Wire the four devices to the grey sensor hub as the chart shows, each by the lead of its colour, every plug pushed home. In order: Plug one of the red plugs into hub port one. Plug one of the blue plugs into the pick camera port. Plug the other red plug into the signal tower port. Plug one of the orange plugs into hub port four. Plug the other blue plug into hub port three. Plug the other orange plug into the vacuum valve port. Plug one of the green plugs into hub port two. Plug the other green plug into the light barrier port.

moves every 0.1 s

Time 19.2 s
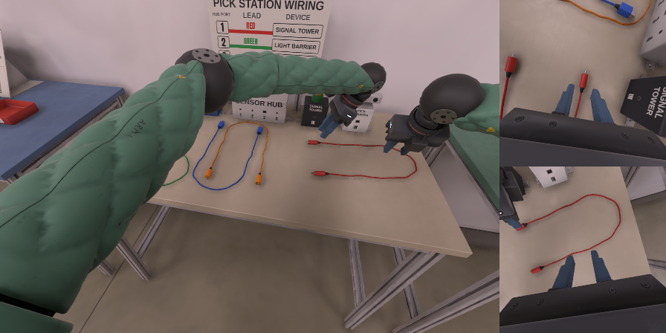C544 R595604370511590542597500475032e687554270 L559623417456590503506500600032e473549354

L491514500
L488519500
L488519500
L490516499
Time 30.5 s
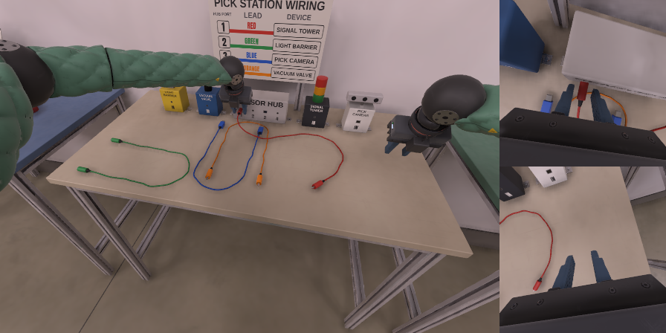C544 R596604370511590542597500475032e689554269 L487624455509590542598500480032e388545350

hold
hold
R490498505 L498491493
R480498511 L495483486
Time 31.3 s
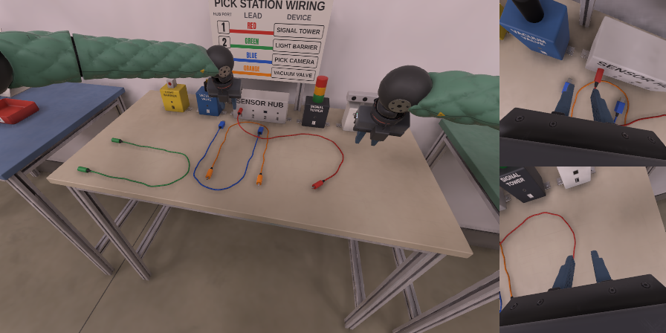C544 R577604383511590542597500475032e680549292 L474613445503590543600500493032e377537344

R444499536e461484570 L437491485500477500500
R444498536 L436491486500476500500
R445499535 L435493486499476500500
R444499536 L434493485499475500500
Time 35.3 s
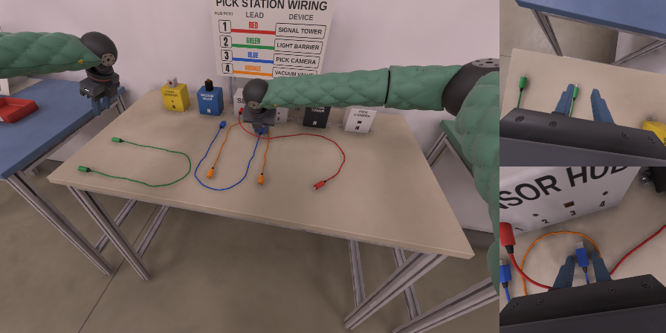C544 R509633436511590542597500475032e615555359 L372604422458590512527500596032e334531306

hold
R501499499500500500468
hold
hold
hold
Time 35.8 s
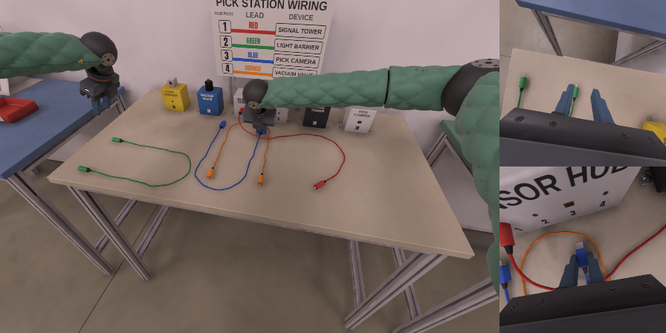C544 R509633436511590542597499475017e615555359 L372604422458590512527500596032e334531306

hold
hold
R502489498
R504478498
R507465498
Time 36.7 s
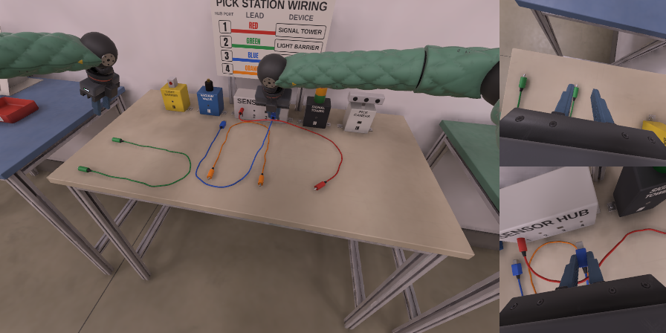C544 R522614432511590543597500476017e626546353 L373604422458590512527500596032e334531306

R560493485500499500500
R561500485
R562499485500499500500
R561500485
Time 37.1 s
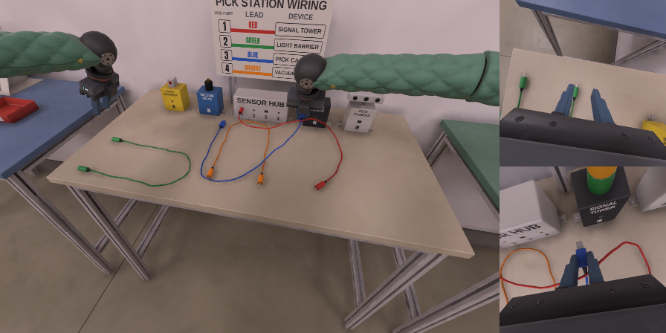C544 R547613427510590543598500478017e646546339 L372604422458590512527500596032e333531306

R562500485e539505464
R563500484500499500500e537503462
R561499484
R559500485
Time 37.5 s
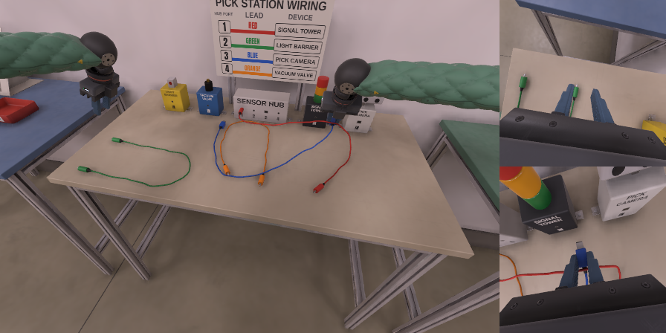C544 R572614421509590543598500479017e663547321 L372604422458590512527500596032e333531306

R554500487
R549501489
R543503493500499500500
R534509500
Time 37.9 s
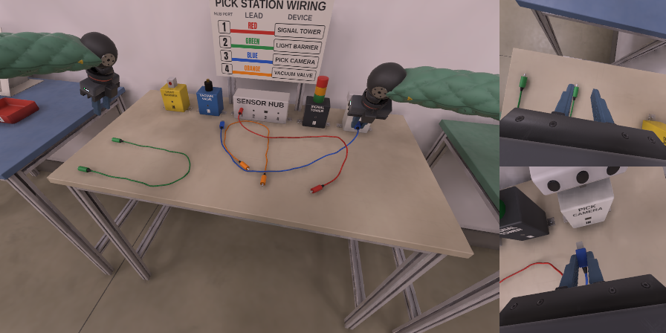C544 R592615418509590543598500480017e674551306 L372604423458590512527500596032e333531307

R525513507e502504497
R513515511500500499500e495503509
R507513512e493501512
R502510510e492503513 Le505501507
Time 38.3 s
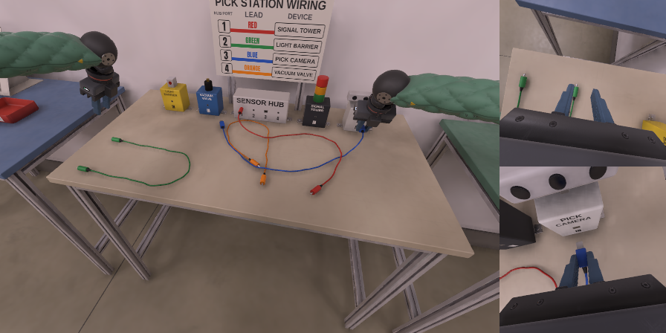C544 R597621423509590543598500480017e675551304 L372603423458590512527500596032e333531306

R501505507
hold
R500500499
hold
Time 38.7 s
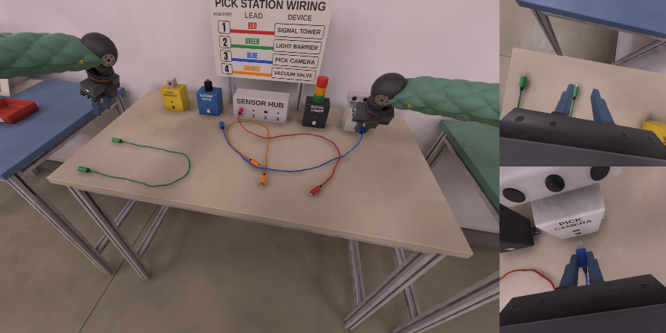C544 R598624424509590543598500480017e674553305 L372604422458590512527500596032e333531306

hold
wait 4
R499498499
R498497499
hold
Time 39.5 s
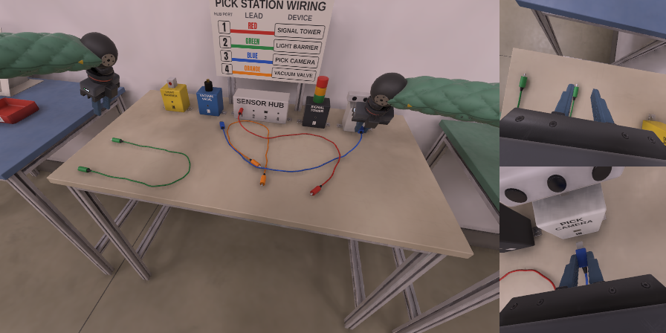C544 R597623424509590543598500480017e674553306 L372604423458590512527500596032e333531307

hold
hold
R500498501
R501498505500499501500
R501498507
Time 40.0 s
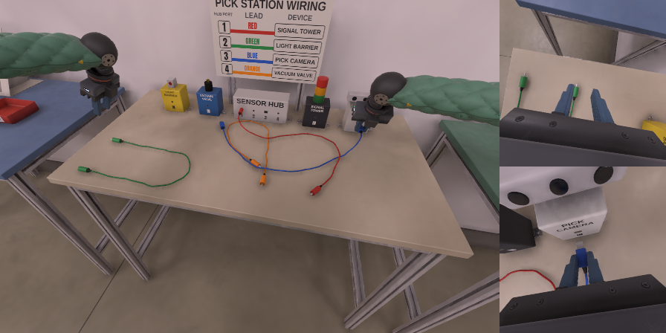C544 R597623425509590543598500480017e674553306 L372604423458590512527500596032e333531307

R501498508
R501497507
R501497505
R500498504
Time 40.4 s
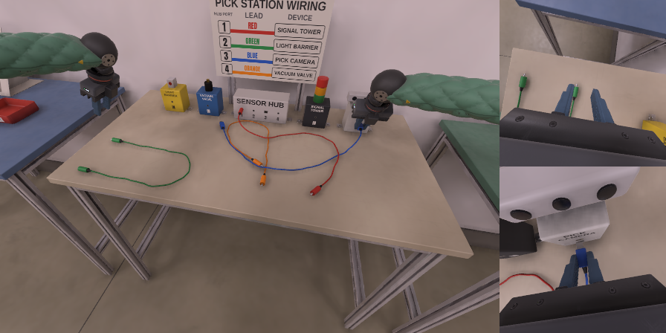C544 R598623429508590543598501481017e673553307 L372604422458590512527500596032e333531306

R500498505
R501498507
R502498510
R503498512
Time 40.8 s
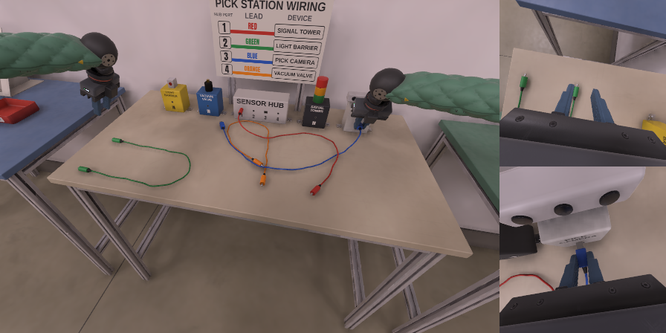C544 R598623430507591541598500481017e672553310 L372604423458590512527500596032e333531307

R503498514
hold
R503499514504501499500
hold
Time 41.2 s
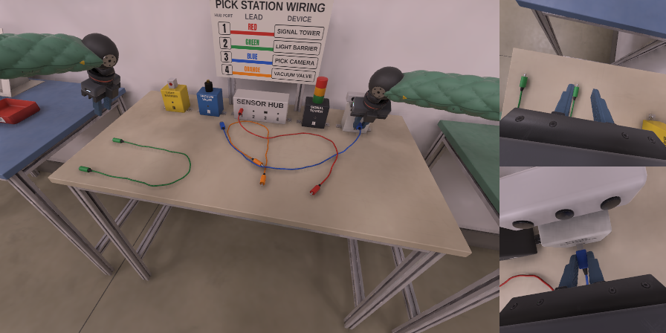C544 R598623432508591540598500481018e671553312 L372604424458590512527500596032e334532309

hold
hold
R501499503
R499499495
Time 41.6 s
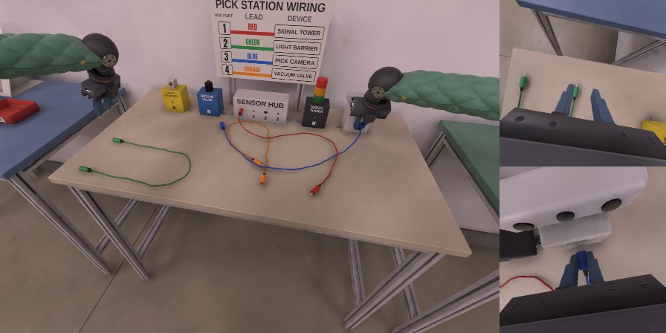C544 R599623432508591541598500481017e672553312 L372604424458590512527500596032e334532308

R497499487
R496498481
R496495482
R497495487
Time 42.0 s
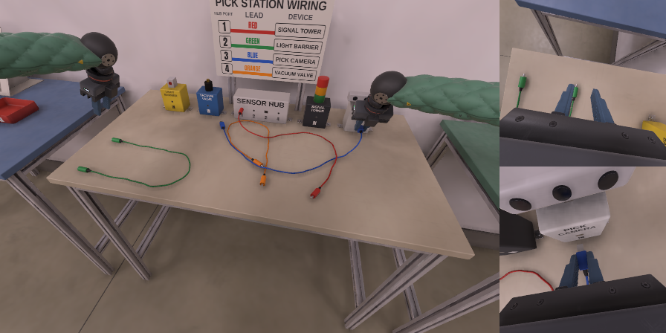C544 R597623425508590543598500481017e674553306 L372604422458590512527500596032e333531306

R498498493 L499499498
Re495498508
hold
hold
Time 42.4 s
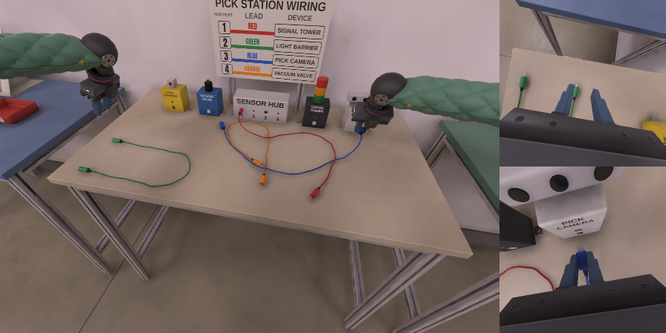C544 R597623424508590543598500481017e674553306 L372604423458590512527500596032e333531307

R499498498
hold
hold
hold
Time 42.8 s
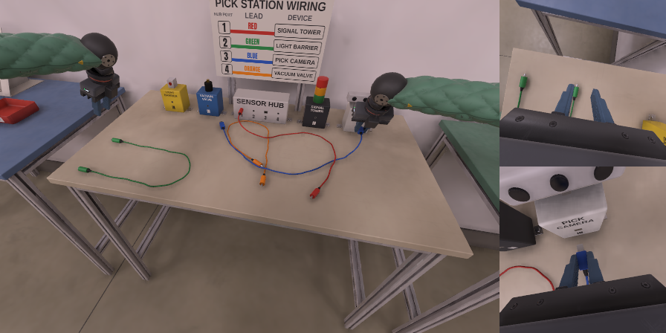C544 R597623424508590543598500481017e674553306 L372604422458590512527500596032e333531307

hold
hold
R501498503
R502498507
R503498510
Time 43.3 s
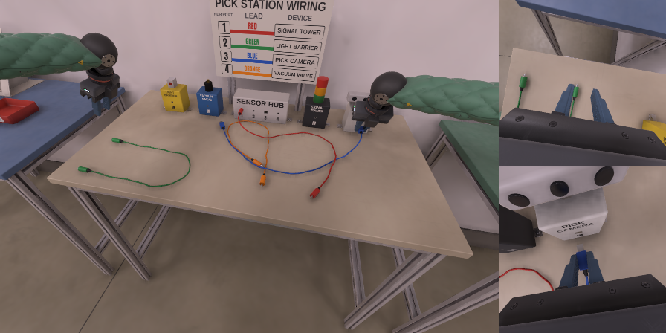C544 R598623426508590543598500481017e674553306 L372604423458590512527500596032e333531307

R503498511
R502498509
R501498506
R501498505
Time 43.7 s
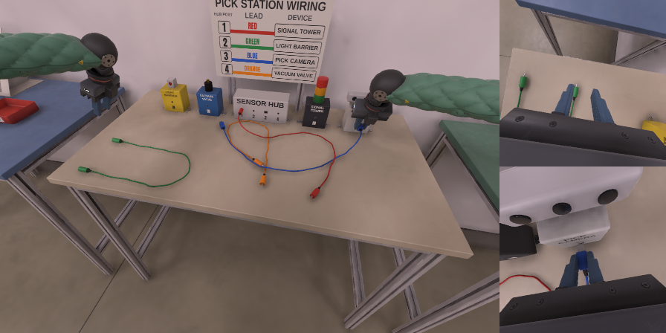C544 R599624430508590543598500481017e673553308 L372604422458590512527500596032e333531306

R501498506
R501498507
R501497508
R501498508
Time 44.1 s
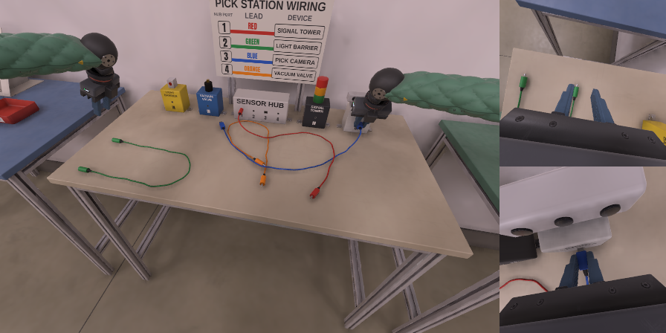C544 R599624433508590542598500481017e672553310 L372604423458590512527500596032e333531307

R501498508
hold
hold
hold
R500498500
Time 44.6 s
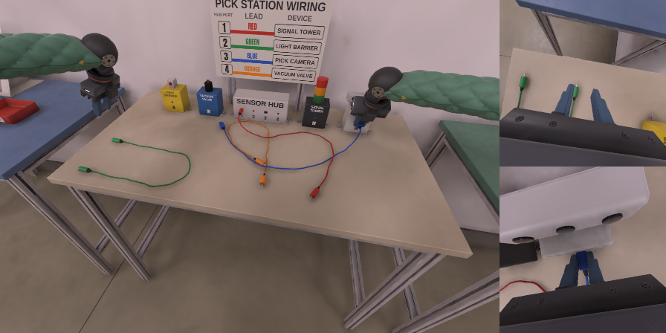C544 R600624434508590542598500480017e671553311 L372604423458590512527500596032e333531307

R499498498
hold
R499497498501500500515
hold
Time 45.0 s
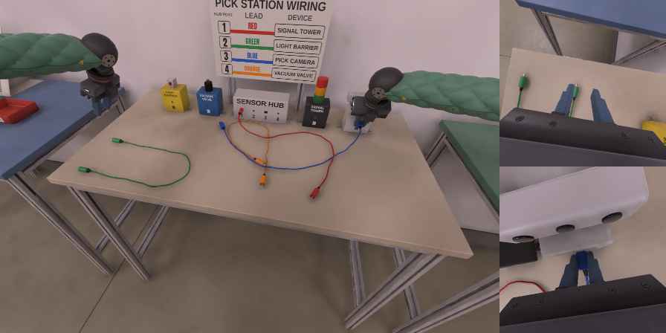C544 R599624433509590543598500480017e671553310 L372604423458590512527500596032e333531306

hold
hold
hold
hold
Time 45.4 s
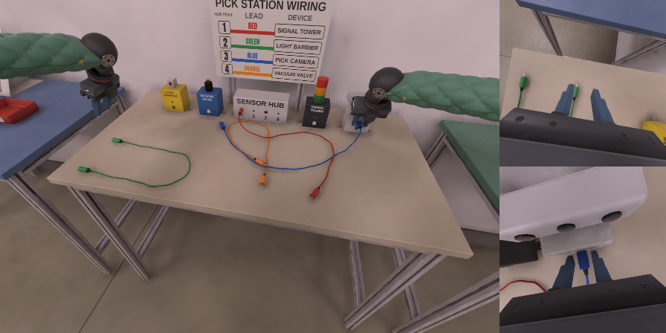C544 R599623433509590543598500480032e672553310 L372604422458590512527500596032e333531306

R498491492
R496482485500501500500
R494474477500506500500
R490472471500512500500e499489500
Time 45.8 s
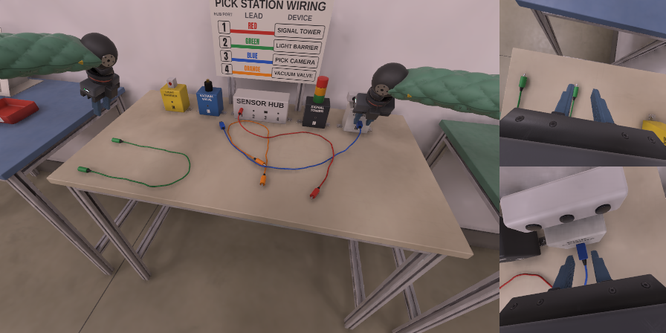C544 R598618428510590543597500477032e673552307 L372604422458590512527500596032e333531306

R488480472500522500500e492491511
R487490475499530500500e487496520
R485498476499536500500e482496527
R484499475500540499500
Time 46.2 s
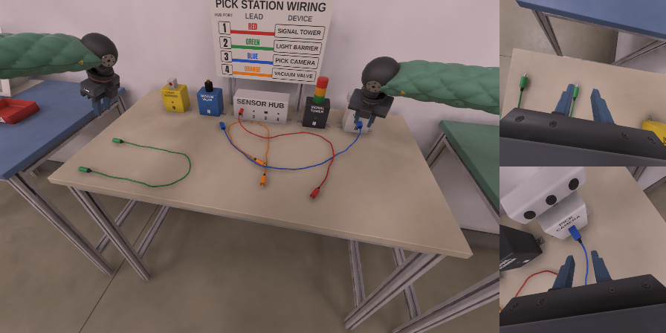C544 R593613418525590536581501442032e671549311 L372604423458590512527500596032e333531307

R483498472500542499500
R482497471499543500500
R482498470499543500500
R481498470500543500500e477501528
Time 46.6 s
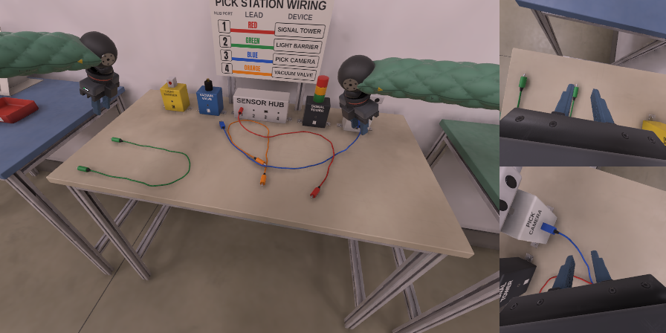C544 R587612406541590515533500406032e664548321 L372604422458590512527500596032e333531306

R481499470500543500500e480500524
R480498471499543500500e478486523
R479499470499543500500e478474520
R478497470499544500500e480470516
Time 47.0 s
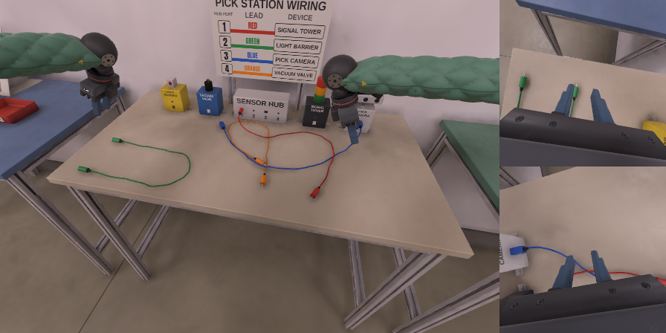C544 R578612394542590488472500404032e657542327 L372604422458590512527500596032e333531306

R478497471500543500500e485482512
R477497471500544500500e491494508
R477498471500543500500e497504504
R477499473499542501500e502508500
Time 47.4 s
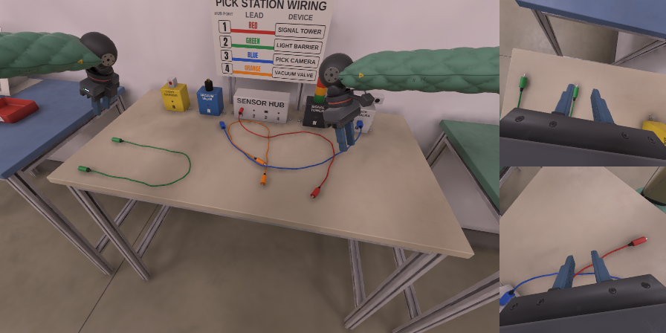C544 R569612382528590466422501438032e656537328 L372604422458590512527500596032e334531306

R476499473500543501500e504507497
R477499475500542501500e506505494
R477498476500541501500e510505490
R478498478500538501500e512511489
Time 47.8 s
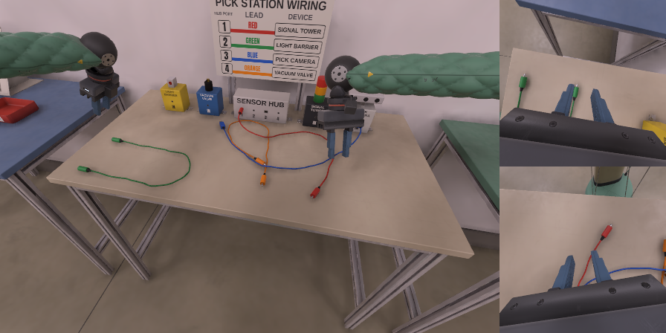C544 R560612372504590457400501493032e660539324 L372604422458590512527500596032e333531306

R480500480500535501500e510512490
R483504483500531501500e510511490
R486509487500527501500
R488514490500523501500
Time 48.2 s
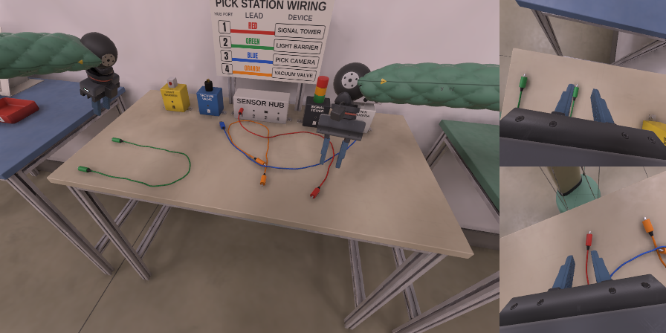C544 R552614365484590460407500537032e665543318 L372604422458590512527500596032e333531306

R491517491499519500500
R493516492500515500500
R494513495500512500500
R496509496500508500500
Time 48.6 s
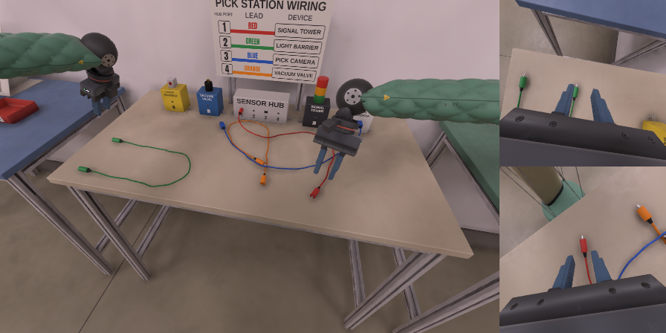C544 R549621363475590464418500558032e668546315 L372604423458590512527500596032e333531307

R498504497500504500500
hold
R500499499
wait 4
R500499499
hold
hold
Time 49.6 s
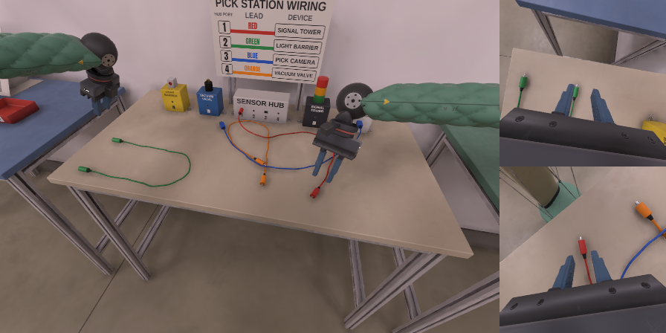C544 R549622362474590465420500561032e668547315 L372604423458590512527500596032e333531307

R498507496
R496515493
R495520492e494506509
R495519492e495506508
